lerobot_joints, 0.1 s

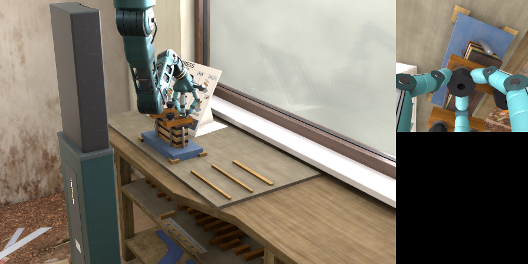R joints -47 17 103 -32 -94 -133, 406 269 194, 0 1 -100, -99 15 0, 28, tips 0 -23 151, 19 11 151, -20 11 151. Torso joints 788. Base. Camera -608 -1534 926, 48 80 -37, 86 -51 0
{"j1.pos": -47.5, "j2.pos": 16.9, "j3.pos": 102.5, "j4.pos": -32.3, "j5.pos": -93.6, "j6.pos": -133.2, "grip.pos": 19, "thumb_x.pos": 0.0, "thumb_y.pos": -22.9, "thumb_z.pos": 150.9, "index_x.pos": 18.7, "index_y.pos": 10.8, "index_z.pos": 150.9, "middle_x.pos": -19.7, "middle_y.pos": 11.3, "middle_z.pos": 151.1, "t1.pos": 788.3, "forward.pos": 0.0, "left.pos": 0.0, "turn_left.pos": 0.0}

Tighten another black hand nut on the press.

{"j1.pos": -48.4, "j2.pos": 19.4, "j3.pos": 98.9, "j4.pos": -38.1, "j5.pos": -100.0, "j6.pos": -122.0, "grip.pos": 9, "thumb_x.pos": 0.0, "thumb_y.pos": 5.6, "thumb_z.pos": 134.1, "index_x.pos": -14.9, "index_y.pos": -9.0, "index_z.pos": 125.0, "middle_x.pos": 15.0, "middle_y.pos": -8.5, "middle_z.pos": 124.3, "t1.pos": 788.3, "forward.pos": 0.0, "left.pos": 0.0, "turn_left.pos": 0.0}
